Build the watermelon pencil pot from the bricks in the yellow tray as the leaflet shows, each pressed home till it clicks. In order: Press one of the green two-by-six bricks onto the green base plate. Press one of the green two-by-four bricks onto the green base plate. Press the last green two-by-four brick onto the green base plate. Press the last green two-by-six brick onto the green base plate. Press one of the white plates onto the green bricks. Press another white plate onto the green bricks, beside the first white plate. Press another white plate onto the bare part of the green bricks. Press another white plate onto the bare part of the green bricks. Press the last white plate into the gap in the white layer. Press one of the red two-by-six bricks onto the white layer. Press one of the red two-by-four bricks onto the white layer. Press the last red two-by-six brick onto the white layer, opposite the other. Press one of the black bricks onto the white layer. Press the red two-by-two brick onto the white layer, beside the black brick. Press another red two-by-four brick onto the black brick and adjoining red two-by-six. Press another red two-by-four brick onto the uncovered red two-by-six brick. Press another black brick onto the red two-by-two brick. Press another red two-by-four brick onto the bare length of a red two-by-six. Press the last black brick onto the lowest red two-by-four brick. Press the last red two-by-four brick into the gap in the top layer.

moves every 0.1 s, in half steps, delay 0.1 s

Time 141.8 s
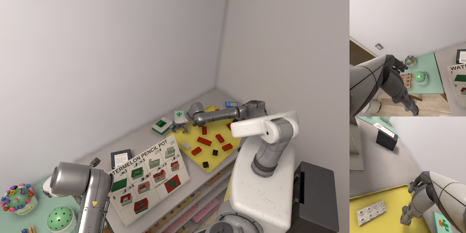C543 R506762491500600501401500511026t515521622i517580624m507547580r489544572e619704482 L412669334500600500591500458104t509510633i525388635m506387635r489387631e451662247

R515498475498462499500
R515498475500464500500
R517498475500464500500
R517498475498462499500
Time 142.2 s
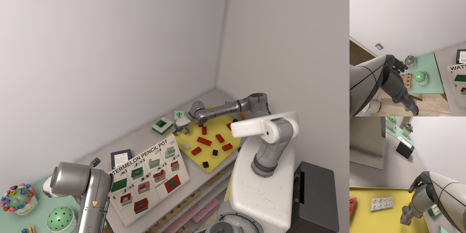C543 R509763486499600500402500483026t515521622i517580624m507547580r489544572e620694486 L412669334500600500591500458104t509510633i525388635m506387635r489387631e451662247

R515498473498462499500
R515498475500462500500
R517500475501462498500
R517500475499462498500
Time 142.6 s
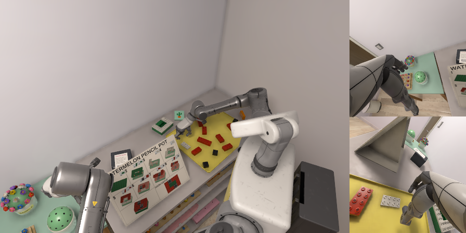C543 R512763480499600500411499455026t515521622i517580624m507547580r489544572e618687488 L412669334500600500591500458104t509510633i525388635m506387635r489387631e451662247

R515506475498464499500
R512512478500468500500
R507508487500482500500
hold
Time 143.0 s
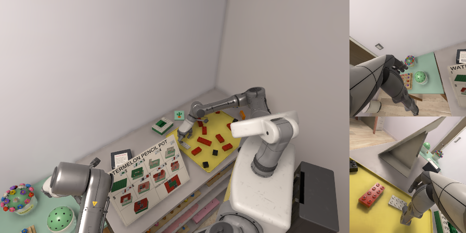C543 R515764475499600500426500433026t515521622i517580624m507547580r489544572e616687489 L412669334500600500591500458104t509510633i525388635m506387635r489387631e451662247

hold
R503512497500498500500
R503524495500496500500
R503518497
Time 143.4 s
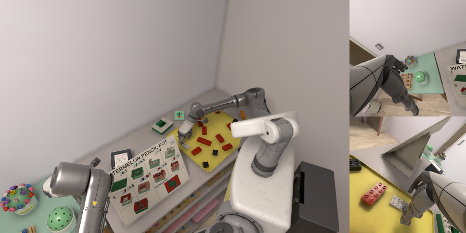C543 R516766475499600500428500431026t515521622i517580624m507547580r489544572e615689489 L412669334500600500591500458104t509510633i525388635m506387635r489387631e451662247

hold
hold
hold
hold
R502504499500498500500
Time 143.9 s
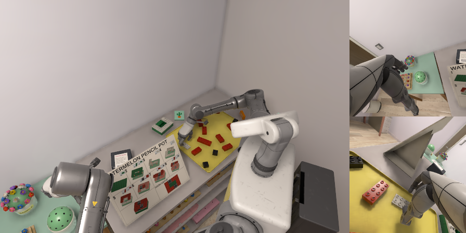C543 R516768475499600500429499430026t515521622i517580624m507547580r489544572e615690488 L412669334500600500591500458104t509510633i525388635m506387635r489387631e451662247

R503514497
R503522497
R503526497t500502500i500498500
R501524496t501505500i501495500
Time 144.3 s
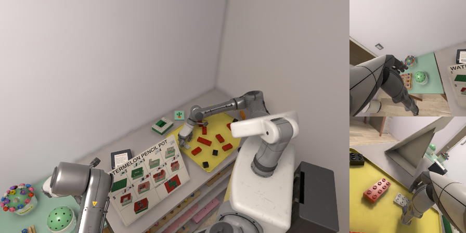C543 R516772474500600500429499429026t515521622i517580624m507547580r489544572e614692488 L412669334500600500591500458104t509510633i525388635m506387635r489387631e451662247

R501516498t501505500
R501508498t501505500i501495500
Rt500504500i500495500
Rt500504500i500495500
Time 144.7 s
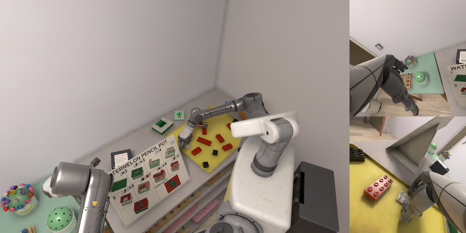C543 R516776474500600500429499429018t516527622i518574624m507547580r489544572e614695487 L412669334500600500591500458104t509510633i525388635m506387635r489387631e451662247

Rt501504500i501495500
Rt501504500i501495500
R502496499t500501499i500498499
R502486499t500505499i500495498m500500498r500500498
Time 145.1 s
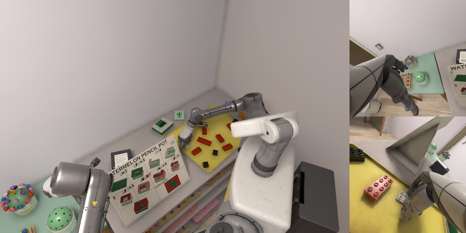C543 R516776474500600500429499429013t516529622i518570624m507547580r489544572e614695487 L412669334500600500591500458104t509510633i525388635m506387635r489387631e451662247

R500472500t501506498i501494497m500500496r500500497
R495450505500506500500t500507498r500500497
R488438513501514498500t501509498i502492497m500500497r500500497
R475452526500524500500t501510498i501491497m500500497r500500497
